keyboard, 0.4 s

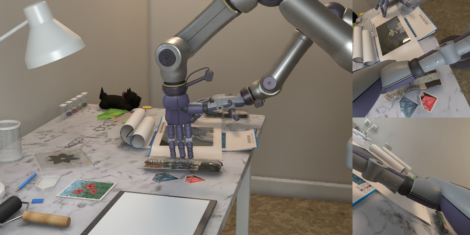R 114 558 1915, -43 90 3, -90 -44 8, 98, tips 134 1 35, 29 116 137, 6 116 138, -21 151 116. L 28 482 1447, 11 84 -53, 3 -53 -84, 82, tips 134 0 35, 28 -115 137, 6 -83 138, -18 -116 134. Camera 1284, 0 26 96, 100 0 0

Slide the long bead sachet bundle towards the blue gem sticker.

R> x4 middle 0 0 1 L> r39 w8 x1
